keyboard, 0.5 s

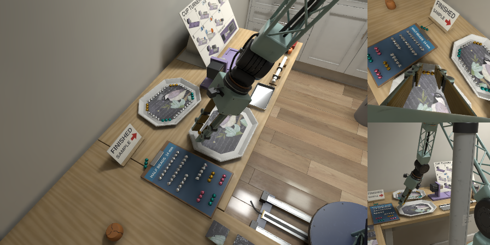R 20 695 476, -47 87 -11, -24 0 97, 42. Camera 756, -5 80 60, 100 6 0

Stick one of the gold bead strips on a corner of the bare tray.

> f13 q1 x9
